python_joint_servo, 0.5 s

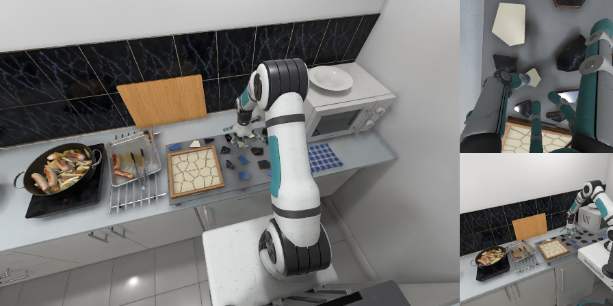R joints 5 45 96 0 39 -151, 623 -49 111, 0 0 -100, -83 56 0, 45, tips 0 -31 147, 111 -36 131, 18 25 147, -18 25 147, -113 -36 129. Torso joints 861. Base. Camera 14 169 898, 57 -14 -81, -24 -97 0
arm.servo_j([0.090, 0.783, 1.671, 0.004, 0.687, -2.634])
arm.gripper.move(0.045)
arm.move_thumb(0.000, -0.031, 0.147)
arm.move_index(0.111, -0.036, 0.131)
arm.move_middle(0.018, 0.025, 0.147)
arm.move_ring(-0.018, 0.025, 0.147)
arm.move_little(-0.113, -0.036, 0.129)
torso.move(0.861)
base.move(0.000, 0.000, 0.000)

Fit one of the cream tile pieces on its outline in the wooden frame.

arm.servo_j([0.090, 0.818, 1.618, 0.001, 0.708, -2.486])
arm.gripper.move(0.046)
arm.move_index(0.113, -0.037, 0.129)
